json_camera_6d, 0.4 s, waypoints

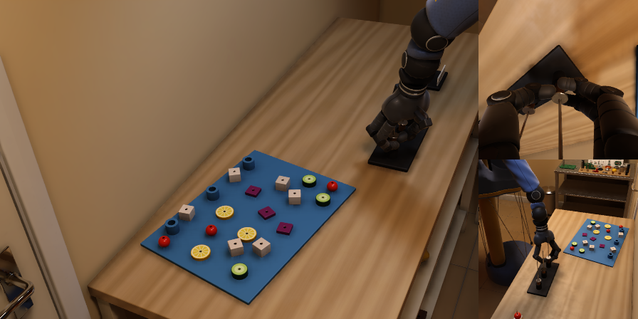R 379 -42 1459, -2 64 77, -94 25 -23, 3, tips 0 -15 158, 15 7 160, -15 13 160. Base. Camera 897, -8 -81 -58
{"arm": {"position": [0.379, -0.042, 1.459], "rotation": [0.334, 0.732, -0.594, -0.942, 0.247, -0.225], "gripper": 0.003, "thumb": [0.000, -0.015, 0.158], "index": [0.015, 0.007, 0.160], "middle": [-0.015, 0.013, 0.160]}, "base": [0.000, 0.000, 0.000]}

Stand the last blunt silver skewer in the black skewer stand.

{"arm": {"position": [0.379, -0.034, 1.465], "rotation": [0.334, 0.732, -0.594, -0.942, 0.247, -0.225], "gripper": 0.000, "thumb": [0.000, -0.013, 0.157], "index": [0.015, 0.008, 0.160], "middle": [-0.015, 0.008, 0.157]}, "base": [0.000, 0.000, 0.000]}
